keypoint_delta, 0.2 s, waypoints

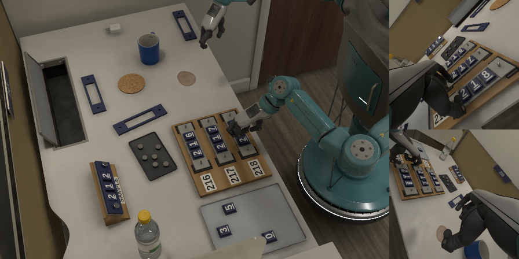R 61 1034 1180, 0 100 0, -65 0 -76, 35, tips 15 12 111, 15 82 112, 6 44 74. L 161 1164 892, 0 100 0, 94 0 33, 22, tips 16 -21 107, 17 -73 108, 7 -44 69. Base. Camera 1228, 0 79 62, 100 0 0

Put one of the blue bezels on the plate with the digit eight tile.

R500500500t500500500i500500500m500500500 L499486500497500498506500501t500500500i500501500m500500504 B500500500
